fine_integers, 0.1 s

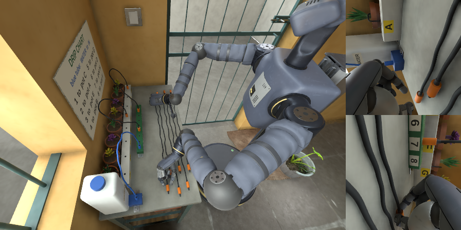R 635 -159 12, 28 -72 -64, 93 37 0, 0, tips 15 36 123, 16 58 124, 6 45 63, -10 43 56, -22 42 51. L 459 361 38, -24 73 -64, -95 -31 0, 8, tips 15 -31 124, 15 -63 126, 7 -44 74, -10 -40 66, -22 -39 59. Base. Camera 445 585 751, 5 -66 -75, -99 -14 6
63489,-15948,1186,13135,19361,-6215,31,1464,3635,12325,1593,5848,12404,645,4483,6252,-1041,4258,5591,-2191,4184,5079,45926,36065,3798,-19944,14461,9319,762,1457,-3078,12423,1541,-6311,12578,658,-4368,7405,-1012,-4050,6570,-2158,-3933,5923,0,0,0

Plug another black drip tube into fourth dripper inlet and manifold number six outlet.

63542,-15990,1058,13139,19369,-6214,0,1977,6218,11212,2081,3373,11217,637,4441,6302,-1055,4222,5610,-2140,4162,5098,45944,36075,2781,-19904,14501,9304,824,1465,-3030,12432,1524,-6341,12583,637,-4322,7380,-1018,-4050,6579,-2089,-3868,5904,10,0,1
